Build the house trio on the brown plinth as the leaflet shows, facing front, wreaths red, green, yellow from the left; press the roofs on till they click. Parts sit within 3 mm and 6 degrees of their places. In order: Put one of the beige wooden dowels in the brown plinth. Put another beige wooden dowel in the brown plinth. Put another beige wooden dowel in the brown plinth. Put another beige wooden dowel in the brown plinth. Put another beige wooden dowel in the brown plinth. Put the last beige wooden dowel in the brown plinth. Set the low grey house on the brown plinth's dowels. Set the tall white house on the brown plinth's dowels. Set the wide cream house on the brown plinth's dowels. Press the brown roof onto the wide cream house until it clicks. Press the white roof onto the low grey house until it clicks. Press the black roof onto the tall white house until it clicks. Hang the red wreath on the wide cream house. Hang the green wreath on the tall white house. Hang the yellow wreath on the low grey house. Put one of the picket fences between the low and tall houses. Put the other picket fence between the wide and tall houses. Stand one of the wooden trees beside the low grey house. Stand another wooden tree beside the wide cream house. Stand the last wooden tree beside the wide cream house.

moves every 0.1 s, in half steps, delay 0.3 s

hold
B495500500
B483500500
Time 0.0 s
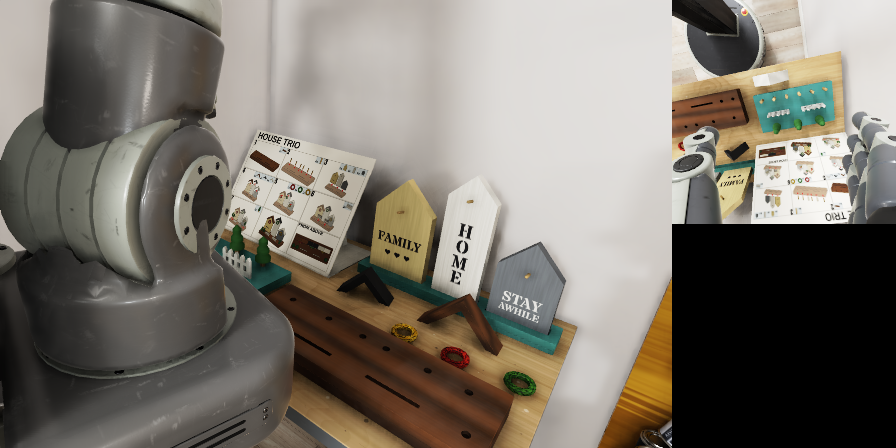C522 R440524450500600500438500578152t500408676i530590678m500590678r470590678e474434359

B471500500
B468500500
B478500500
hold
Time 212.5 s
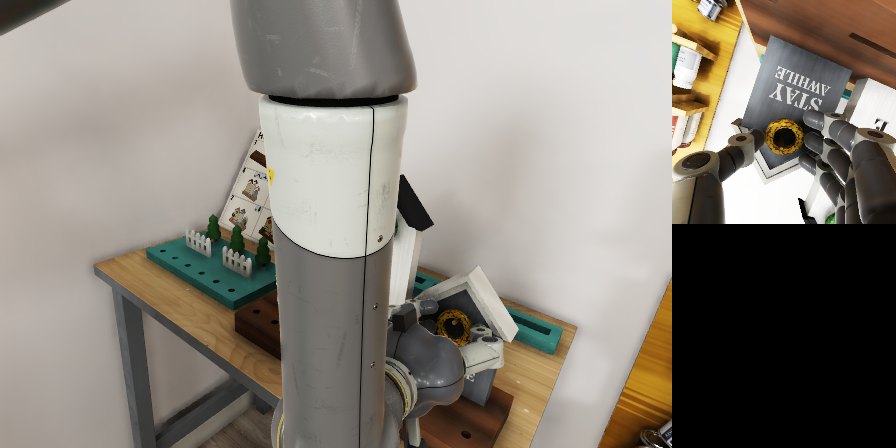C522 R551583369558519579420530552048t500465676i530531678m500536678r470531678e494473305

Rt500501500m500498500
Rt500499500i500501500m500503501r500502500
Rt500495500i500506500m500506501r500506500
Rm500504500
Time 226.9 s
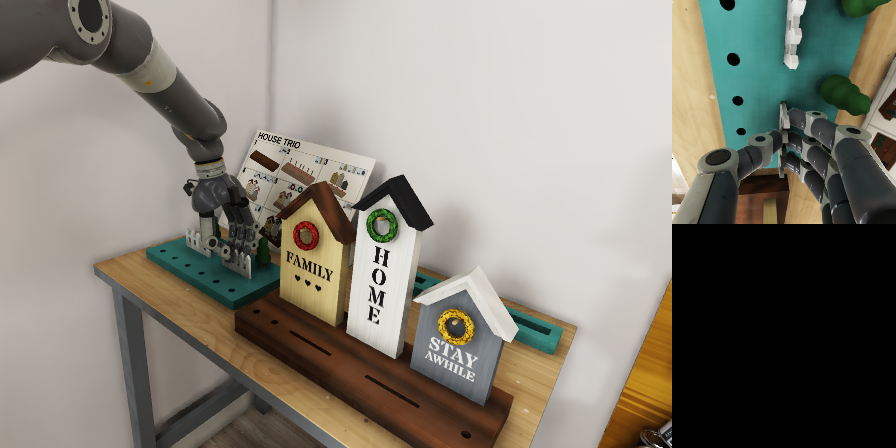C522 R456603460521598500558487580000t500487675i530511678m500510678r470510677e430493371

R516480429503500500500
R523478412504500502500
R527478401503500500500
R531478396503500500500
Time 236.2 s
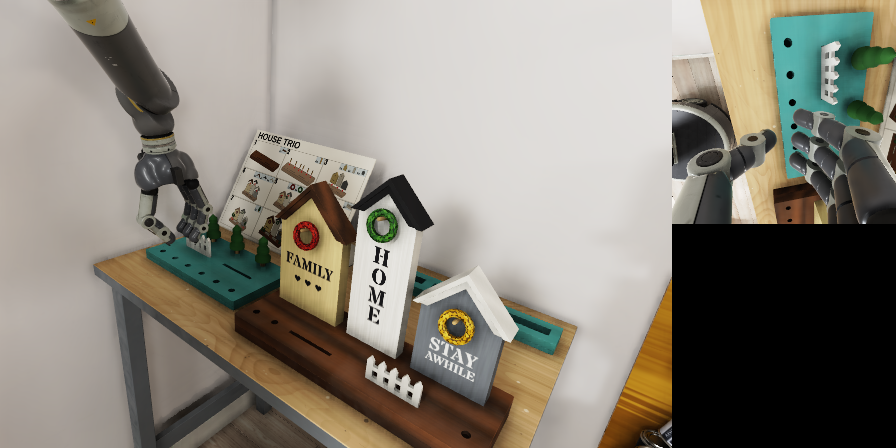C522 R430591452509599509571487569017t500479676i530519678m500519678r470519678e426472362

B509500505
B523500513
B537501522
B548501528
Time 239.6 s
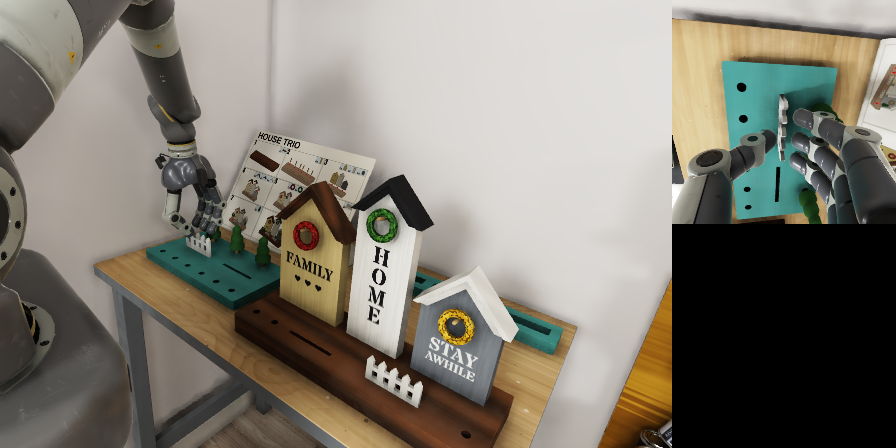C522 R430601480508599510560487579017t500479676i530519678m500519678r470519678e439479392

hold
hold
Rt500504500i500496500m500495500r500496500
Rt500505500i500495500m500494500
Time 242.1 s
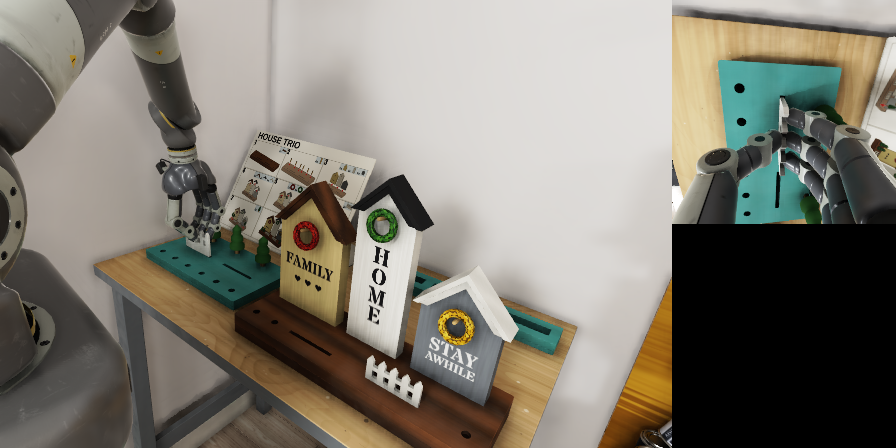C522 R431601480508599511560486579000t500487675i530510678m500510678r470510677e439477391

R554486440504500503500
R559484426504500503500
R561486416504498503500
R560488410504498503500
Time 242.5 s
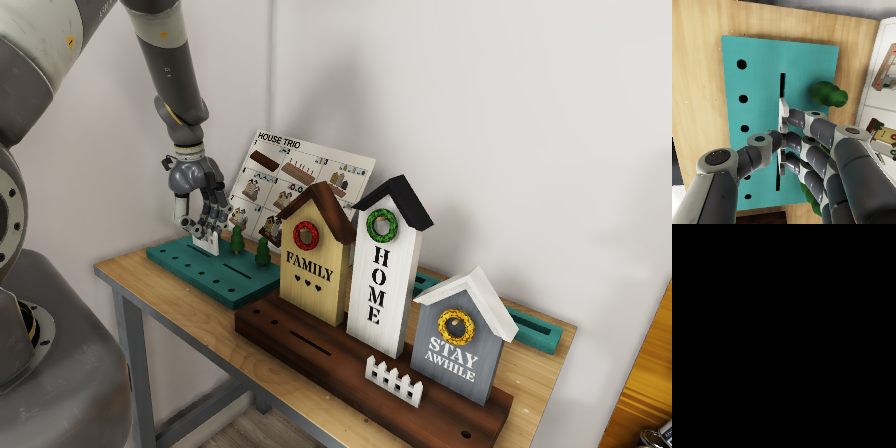C522 R440598471507599514560485578000t500487675i530510678m500510678r470510677e445467385

R553488406
R549488407503500501500
R546488406503500501500
R545490404503500501500
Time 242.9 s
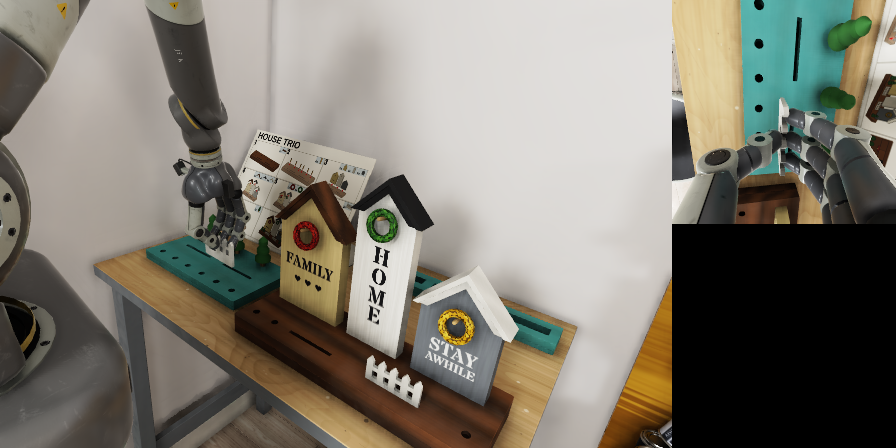C522 R453595451505598518560483578000t500487675i530510678m500510678r470510677e452454372

R544490402503500501500
R544490402503500501500
R548492405504500500500
R554496408504502500500
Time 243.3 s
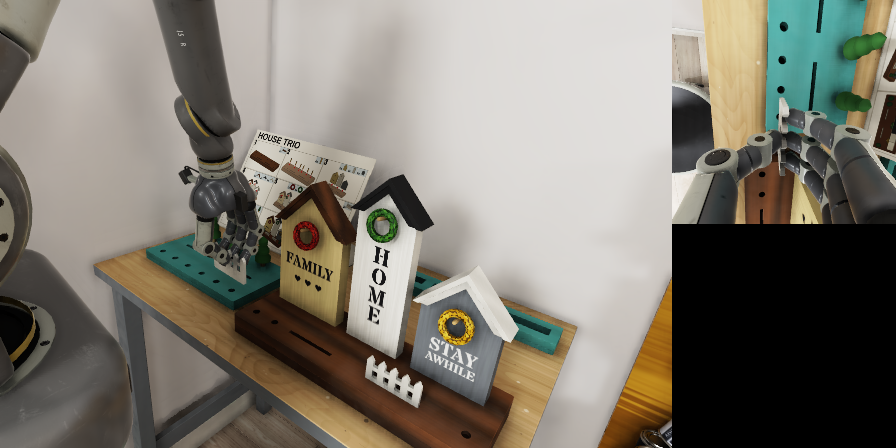C522 R463592430505598521560480578000t500487675i530510678m500510678r470510677e457444359

R559498412504502500500
R566500422505502497500
R573502430505502497500
R575506445506502499500
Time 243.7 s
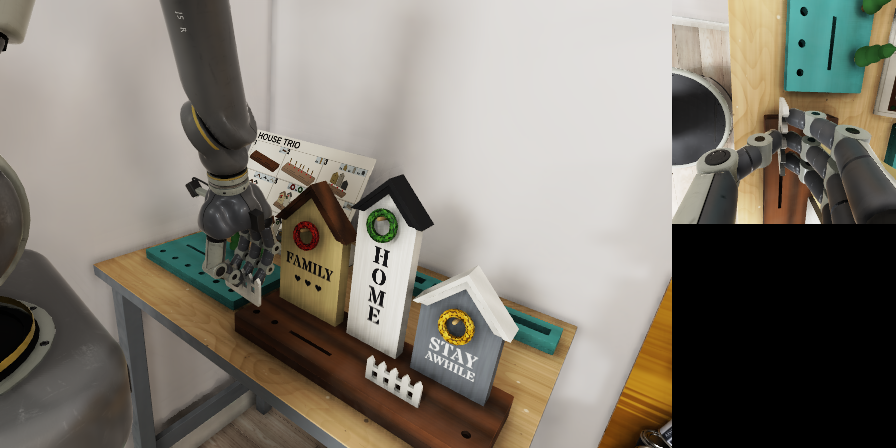C522 R474591410505597525560477576000t500487675i530510678m500510678r470510677e462438345

R574508457506502499500
R571510467505502497500
R564510476505502497500
R550510484
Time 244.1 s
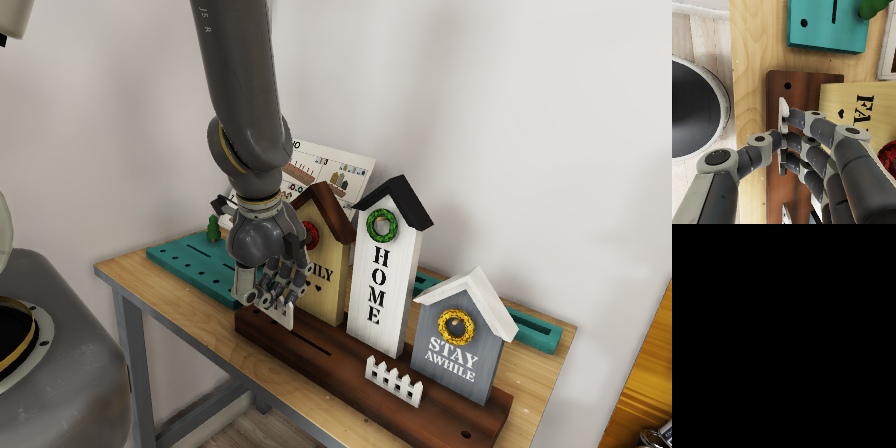C522 R491592397507595530561472574000t500487675i530510678m500510678r470510677e473437335

R535510492502500499500
R515506498502500499500
R504502500
hold
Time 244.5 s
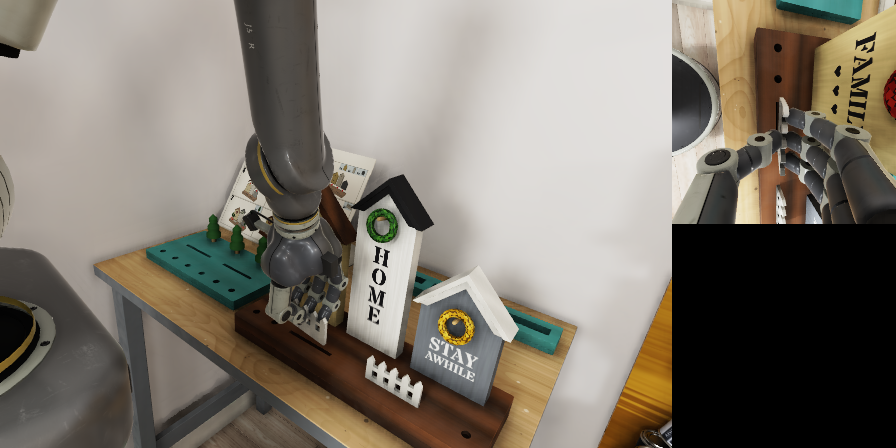C522 R502594394508594533561469573000t500487675i530510678m500510678r470510677e482440332

hold
hold
R500504500499500503500
R503508501497498504500
R504514503499498503500
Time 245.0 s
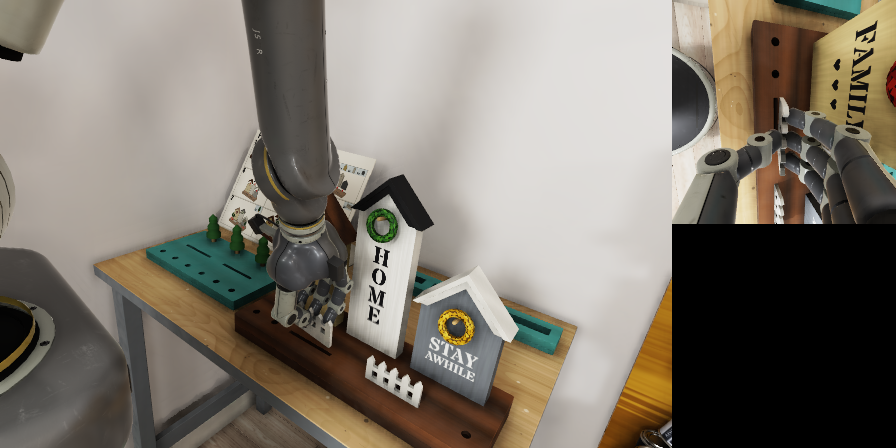C522 R502595394508594533561469573000t500487675i530510678m500510678r470510677e482440332

R501516502
R495510496
R494506490498500501500
R502506492494500506500
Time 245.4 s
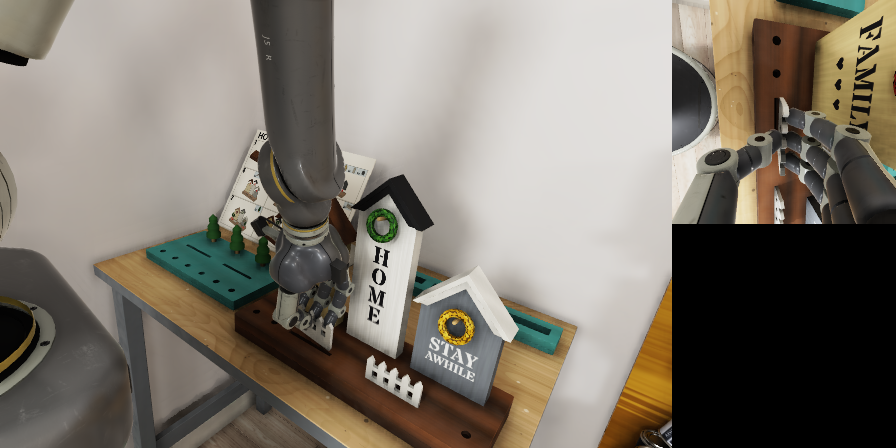C522 R503597394506594533561471574000t500487675i530510678m500510678r470510677e486442333

R515506498487498510500
R515510506481498506500
R503510514477498499500
R499510514475500496500
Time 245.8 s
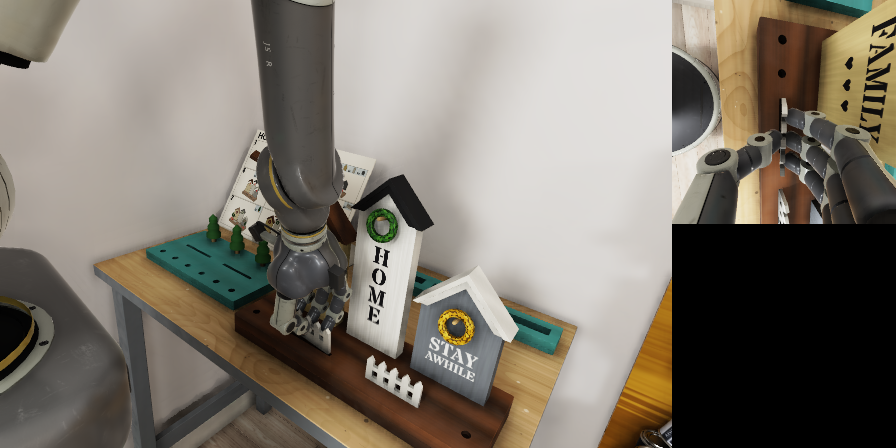C522 R503598393504595530561474575000t500487675i530510678m500510678r470510677e488443332

R499512514478500494500
R499512510486500496500
R497512504
R498510501499500498500
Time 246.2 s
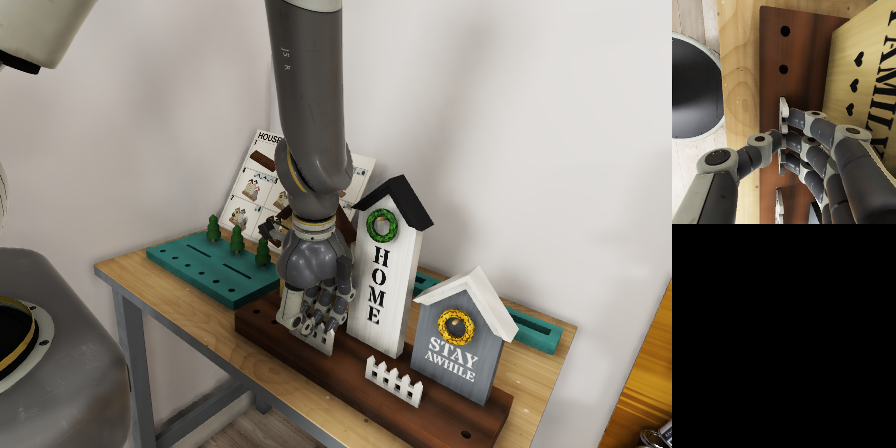C522 R503601395504599513561487578000t500487675i530510678m500510678r470510677e484445343

R500508500
hold
R500502500
hold
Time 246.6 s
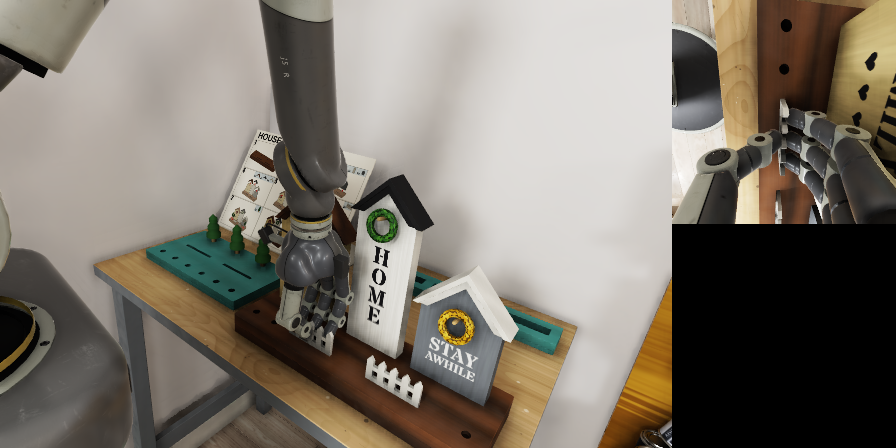C522 R503603396505599509561489579000t500487675i530510678m500510678r470510677e483447347

hold
Rt500519491i500490496m500488495r500491497
Rt500507498i500496499m500496499r500497499
R500500500t500499500i500501500m500501500r500501500
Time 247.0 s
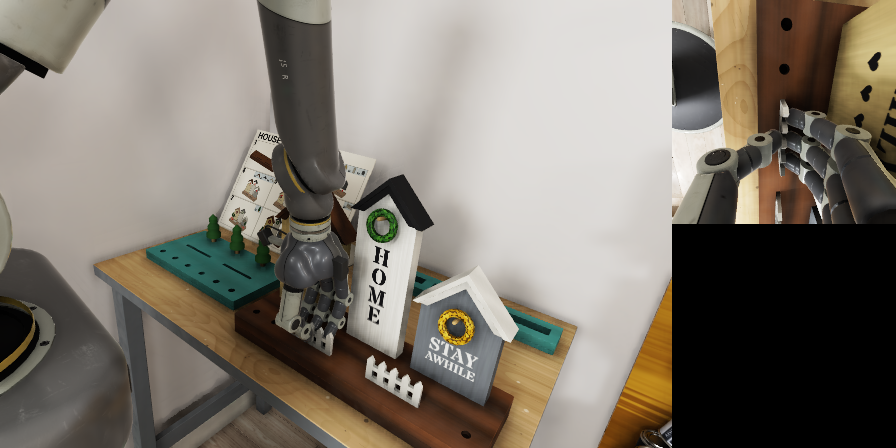C522 R503604396505599509560489579000t500487675i530510678m500510678r470510677e483447347

Rt500498500i500502500m500502500r500502500
Rt500497499i500503499m500503499r500503499
Rt500496500i500504500m500504500r500504500
Rt500495500i500505500m500506500r500505501
Rt500497500r500503501
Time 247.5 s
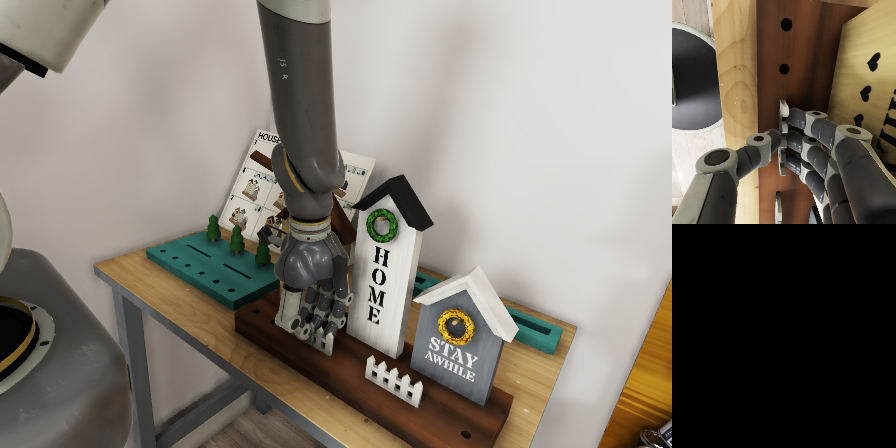C522 R503603396505599509560489579004t500484676i530512678m500512679r470512678e483447347

hold
Rm500501499r500501500
hold
hold
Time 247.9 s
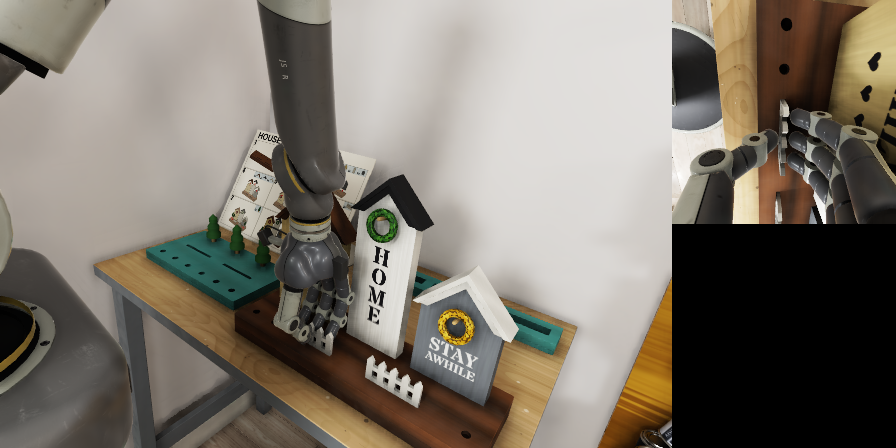C522 R503604396505599509560489579014t500480676i530517678m500518678r470517678e483447347

R499490498
R498480497
R495466496
R494458494
R492464493499496498500
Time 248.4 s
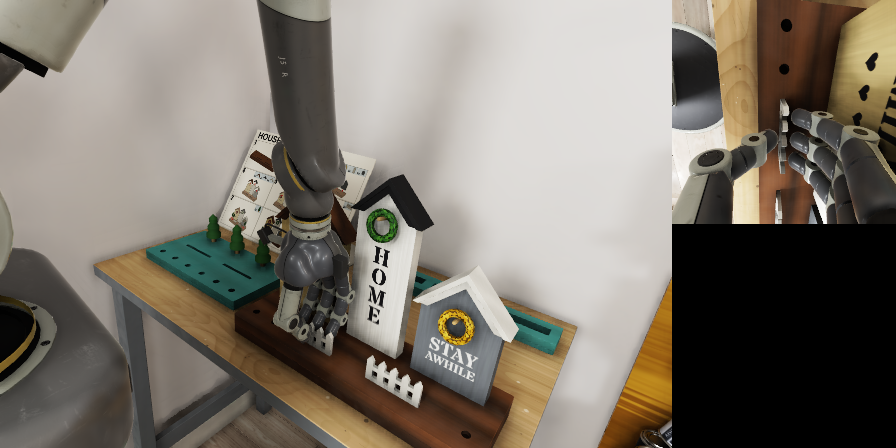C522 R503601396506599510560489579014t500480676i530517678m500518678r470517678e482445345

R483474494498494497500
R461480492499490494500
R438480491498488492500
R415478499496484489500
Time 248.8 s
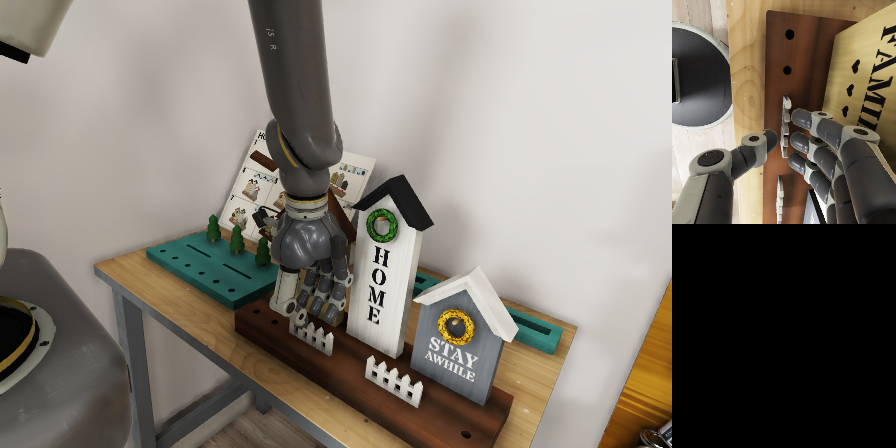C522 R501594394507599509558488580014t500480676i530517678m500518678r470517678e477441340

R402478513496482489500t500495500i500505500m500505500r500505500
R403480535496482489500t500490500i500510500m500510500r500510500e442490511
R412480556494484490500
R429484578495484491500
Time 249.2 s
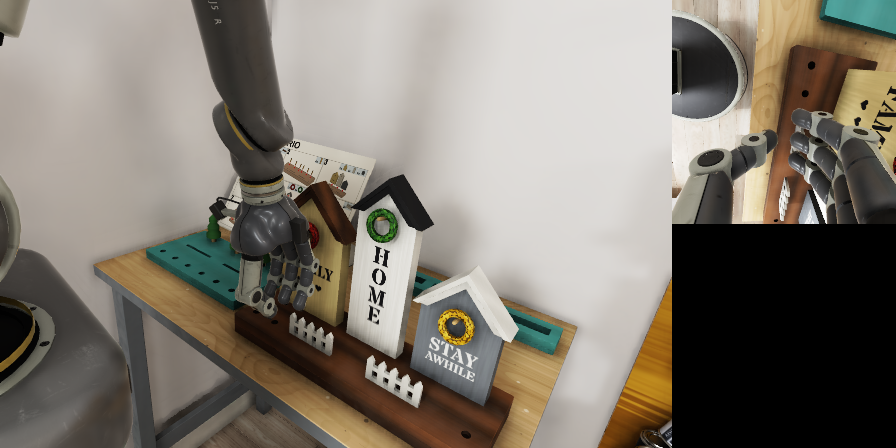C522 R483589394513599509548486587015t500480676i530518678m500518678r470518678e462436340

R445486595495484491500
R463490603496486493500
R477492607497488495500
R489496609498488492500
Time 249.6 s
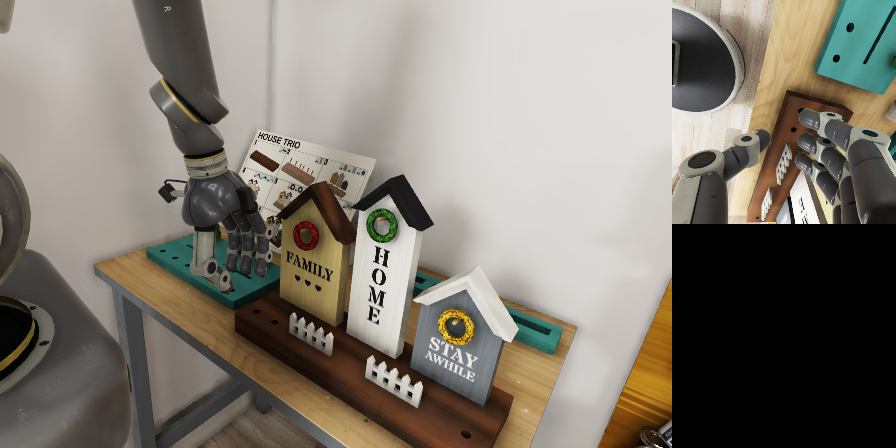C522 R468585410520598507535486593033t500471676i530527678m500527678r470527678e455437347

R499500610498488492500
R507504611501488493500
R515506609501490493500
R519510604500488491500
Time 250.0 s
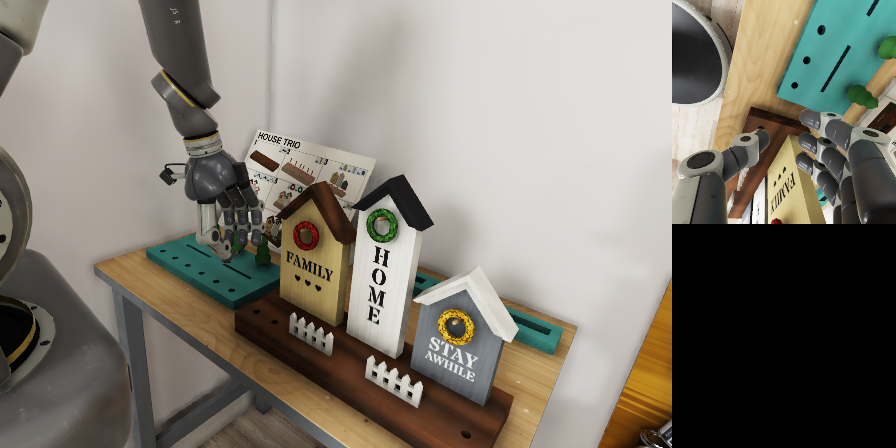C522 R465584437525597506525487596034t500471676i530527678m500528678r470527678e455446362

R520514598499488489500
R521518582500488488500
R520518565501488490500
R512514539501490493500
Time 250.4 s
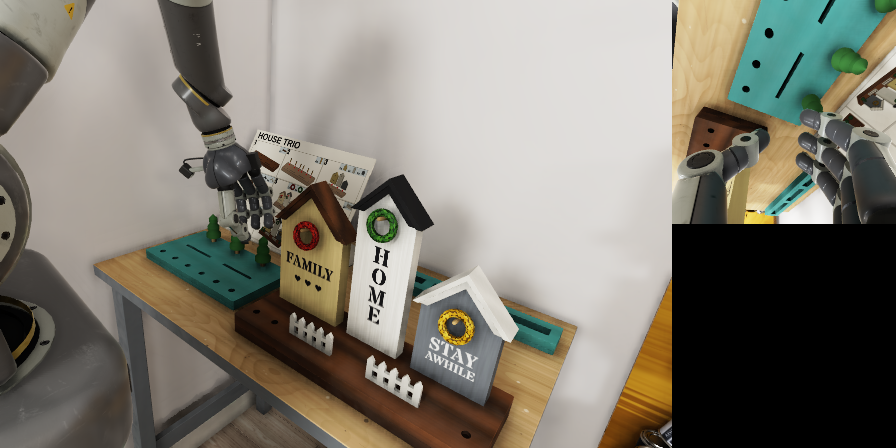C522 R468586457530595507517488598034t500471676i530527678m500528678r470527678e455458376

R507510517502492495500
R502506503
hold
hold
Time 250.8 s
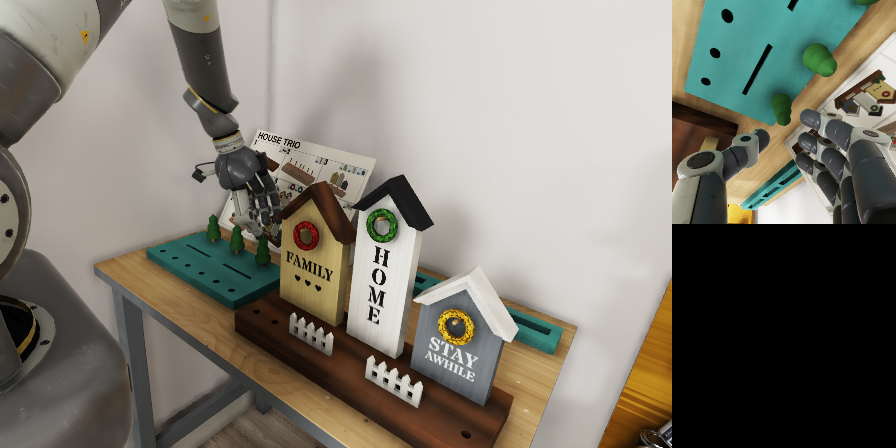C522 R471590467535593508509488599034t500471676i530527678m500528678r470527678e454465383

hold
R500506500499500498500
R500514500
R500526500
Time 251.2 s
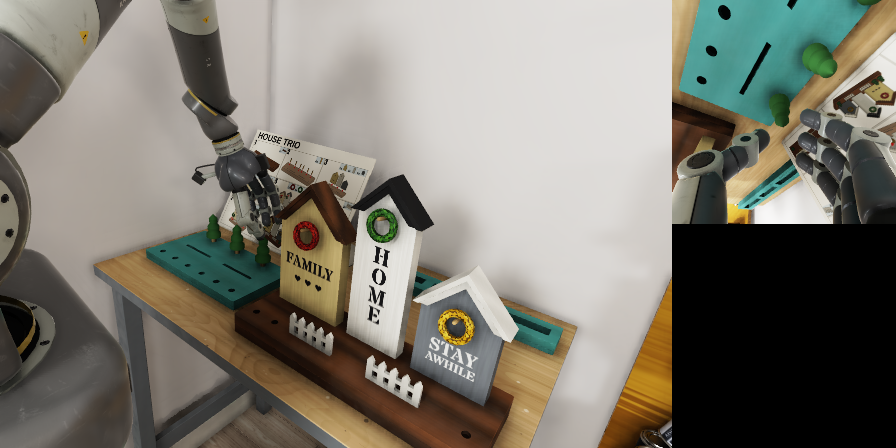C522 R471590467535593509509487599034t500471676i530527678m500528678r470527678e454465383

R500534500
R500536500
R498530501
R500522500
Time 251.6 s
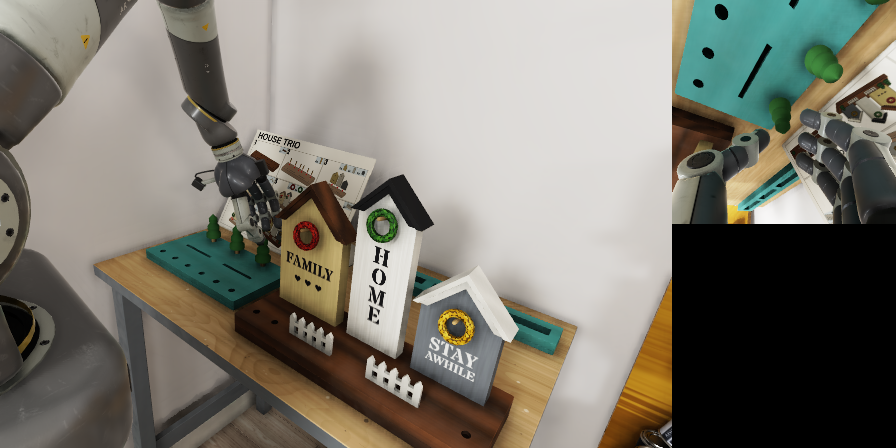C522 R471595467536593509509487599034t500471676i530527678m500528678r470527678e453468385

R500514500
R500506500
R499502498
hold
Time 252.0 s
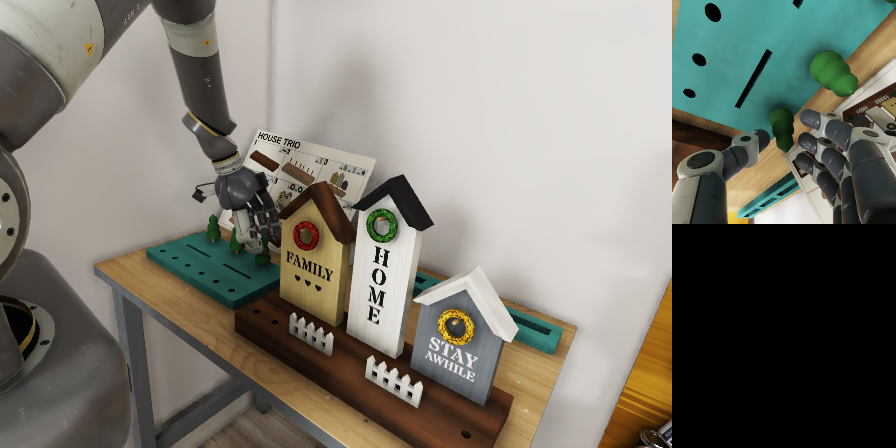C522 R471601468536593509509487599034t500471676i530527678m500528678r470527678e453471387

R500500500t500504500i500496500m500497500r500496500
Ri500495500m500496500r500495500
Rt500504500i500495500
Rt500504500i500495500m500496500r500495500
